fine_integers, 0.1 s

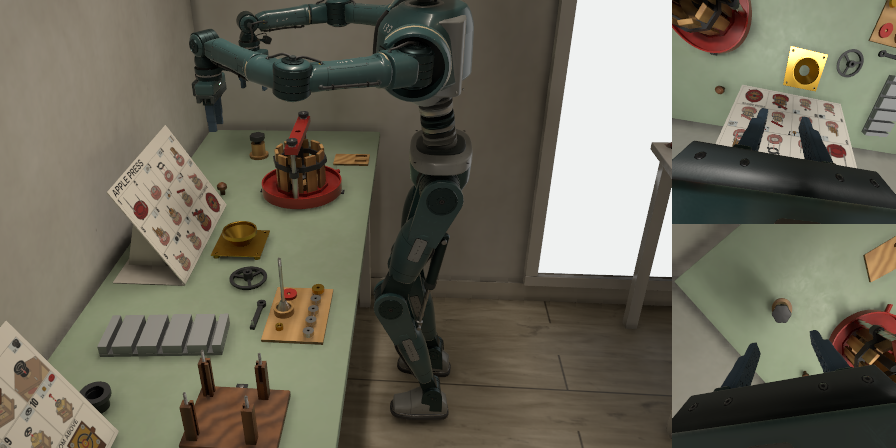R 588 -301 259, -1 0 -100, -96 28 0, 70. L 560 222 334, 0 1 -100, 1 100 1, 44. Base. Camera 27 1797 973, 12 -85 -51, -99 -12 -4
58783,-30120,25932,18773,-25099,12,7038,56021,22186,33436,-212,-31368,-137,4440,0,0,0

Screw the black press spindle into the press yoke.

58719,-30034,25992,18779,-25108,37,7038,55964,22250,33454,-212,-31374,-133,4440,656,-659,127
